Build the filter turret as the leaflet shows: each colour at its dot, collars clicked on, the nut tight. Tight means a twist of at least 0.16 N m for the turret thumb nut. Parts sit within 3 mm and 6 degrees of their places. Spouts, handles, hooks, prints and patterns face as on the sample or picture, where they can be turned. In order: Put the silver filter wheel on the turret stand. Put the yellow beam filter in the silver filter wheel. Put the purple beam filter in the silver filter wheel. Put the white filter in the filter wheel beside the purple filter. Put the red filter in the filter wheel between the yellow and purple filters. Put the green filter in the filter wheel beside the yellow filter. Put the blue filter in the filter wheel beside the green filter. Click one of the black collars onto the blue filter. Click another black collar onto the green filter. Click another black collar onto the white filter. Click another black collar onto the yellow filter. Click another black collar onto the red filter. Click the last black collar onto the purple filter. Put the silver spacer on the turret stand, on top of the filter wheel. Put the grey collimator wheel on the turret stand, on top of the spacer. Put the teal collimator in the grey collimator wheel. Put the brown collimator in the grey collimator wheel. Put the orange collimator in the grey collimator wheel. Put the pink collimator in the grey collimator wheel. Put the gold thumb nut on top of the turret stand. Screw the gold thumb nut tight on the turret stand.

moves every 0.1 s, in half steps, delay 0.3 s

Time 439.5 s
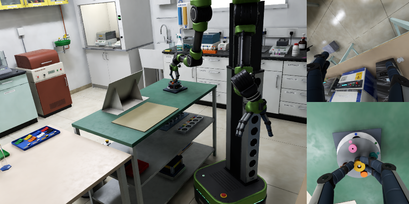C522 R535686850500600500567500425015t500484645i512513645m488520647e571621754 L597646497487593464597519516126t500575645i512426647m488426647e613621590

R495496493500530502500i500487494
hold
Ri500489495m500469485
R493496493500504500500
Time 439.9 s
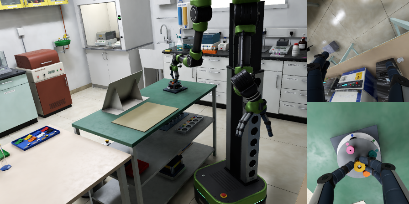C522 R535686850501600500551500414014t500484645i512511645m488521647e571621753 L597646498487593464597519516126t500575645i512426647m488426647e613621590

hold
hold
hold
Rt500514494i500495498m500483494
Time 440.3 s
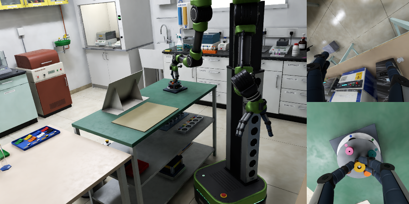C522 R536686850500600500547500412013t500485645i512510645m488521647e571621752 L597646498487593464597519516126t500575645i512426647m488426647e613621590

R493494493t500499500i500499500m500499500
Rt500499500i500501500m500501500
R493492493t500498500i500502500m500502500
Rt500497499i500504499m500503499
R493490493t500493500i500512500m500507500
R495492495t500482500i500522499m500514499
R498492498t500476501i500532499m500520500
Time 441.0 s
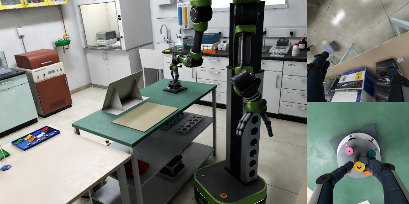C522 R535685850501600500547500411020t500481645i512513646m488524648e571622752 L597646497487593465597519516126t500575645i512426647m488426647e613621590

R500488500t500482500i500523500m500514499
R502480500t500491500i500510500m500507499
R505466497i500500501
R508452487
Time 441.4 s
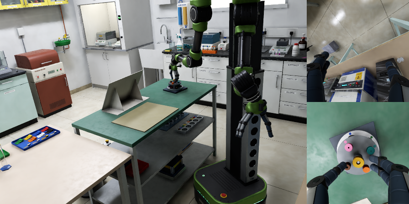C522 R534684848500600500546500411053t500465645i512534646m488536647e570622752 L597646497488593465597519516126t500575645i512426647m488426647e613621590

R518446458
R527448428
R538458403
R542464394
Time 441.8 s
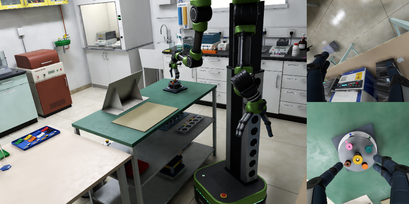C522 R535678848500600500546500411070t500456645i512543647m488543646e571622751 L597646497488593465597519516126t500575645i512426647m488426647e613621590

R542470392
R541476400
R533482421
R522488445
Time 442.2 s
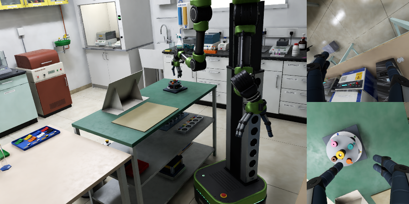C522 R540671832500600501546500411070t500456645i512543647m488543646e575626738 L597646497488593465597519516126t500575645i512426647m488426647e613621590

R514492470
hold
hold
R502500500
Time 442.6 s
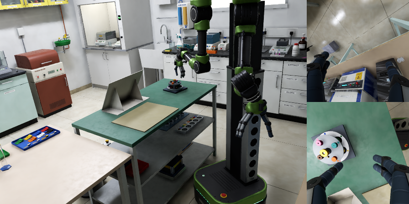C522 R545668819500600501546500411070t500456645i512543647m488543646e580627724 L597646497488593465597519516126t500575645i512426647m488426647e613621590

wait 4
R502504502
hold
hold
hold
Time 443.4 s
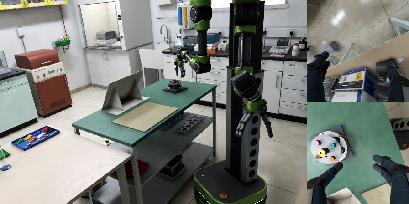C522 R546668818500600500546500411070t500456645i512543647m488543646e581627722 L597646497488593465597519516126t500575645i512426647m488426647e613621590

R502500502
hold
hold
hold
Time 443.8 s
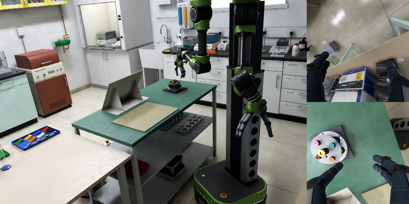C522 R546668818500600500546500411070t500456645i512543647m488543646e581627722 L597646497488593465597519516126t500575645i512426647m488426647e613621590

hold
hold
hold
hold
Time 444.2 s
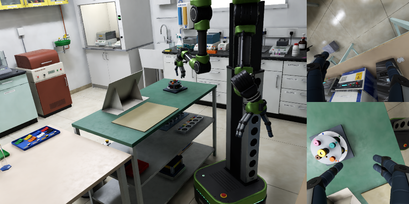C522 R546668818500600500546500411070t500456645i512543647m488543646e581627722 L597646497488593465597519516126t500575645i512426647m488426647e613621590

hold
hold
hold
hold
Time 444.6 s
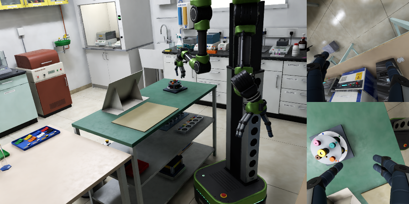C522 R546668818500600500546500411070t500456645i512543647m488543646e581627722 L597646497488593465597519516126t500575645i512426647m488426647e613621590

done
